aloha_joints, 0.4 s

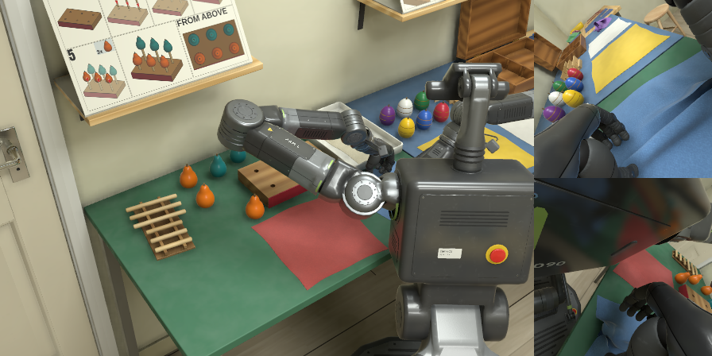R joints 121 26 -85 133 120 -54 -20, 241 25 73, -1 1 -100, -56 83 1, 60, tips 15 9 125, 21 84 126, 4 85 125, -13 85 122, -27 87 110. L joints -32 118 53 143 82 -41 30, 383 134 23, 1 -2 -100, -60 80 -2, 33, tips 15 -23 125, 21 -71 125, 4 -71 125, -12 -72 122, -28 -74 109. Torso joints 109. Base. Camera -971 414 1083, 78 2 -62, 2 -100 0
[-0.566, 2.057, 0.917, 2.494, 1.433, -0.715, 0.532, 0.35, 0.015, -0.023, 0.125, 0.021, -0.071, 0.125, 0.004, -0.071, 0.125, -0.012, -0.072, 0.122, -0.028, -0.074, 0.109, 2.111, 0.457, -1.480, 2.322, 2.092, -0.938, -0.357, 0.63, 0.015, 0.009, 0.125, 0.021, 0.084, 0.126, 0.004, 0.085, 0.125, -0.013, 0.085, 0.122, -0.027, 0.087, 0.110, 0.109, 0.000, 0.000, 0.000]

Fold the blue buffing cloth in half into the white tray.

[-0.582, 2.046, 0.902, 2.469, 1.510, -0.674, 0.359, 0.35, 0.015, -0.022, 0.125, 0.021, -0.071, 0.126, 0.004, -0.071, 0.125, -0.012, -0.072, 0.122, -0.027, -0.074, 0.109, 2.111, 0.458, -1.480, 2.322, 2.092, -0.938, -0.357, 0.63, 0.015, 0.010, 0.125, 0.021, 0.084, 0.126, 0.003, 0.085, 0.126, -0.013, 0.084, 0.122, -0.027, 0.087, 0.110, 0.109, 0.000, 0.000, 0.000]
